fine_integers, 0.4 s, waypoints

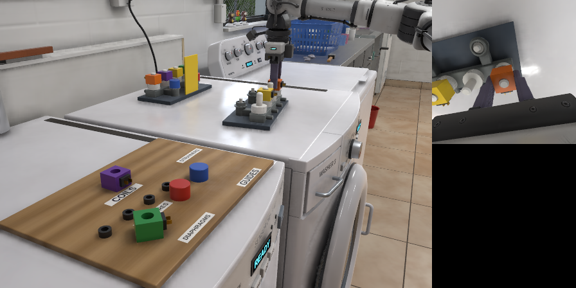R 707 -372 73, 0 -1 -100, 14 -99 1, 35. Base. Camera 342 712 317, 43 -83 -36, -89 -46 0
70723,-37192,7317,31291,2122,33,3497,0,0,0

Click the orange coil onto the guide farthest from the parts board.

70798,-37164,6041,31316,2126,-49,2294,-6,-2,1
